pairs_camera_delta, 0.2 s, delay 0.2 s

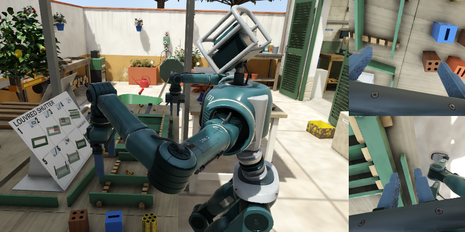R 2 -14 1452, -3 94 34, 100 3 1, 26. L -202 136 738, -3 94 34, -1 34 -94, 110. Base. Camera 569, 3 -94 -34

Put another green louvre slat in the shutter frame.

R: position x=-5 y=+30 z=-3 rotation rx=+0.0 ry=-0.1 rz=+0.0 grip=-8 | base forward=+0 left=+0 turn_left=+0.0
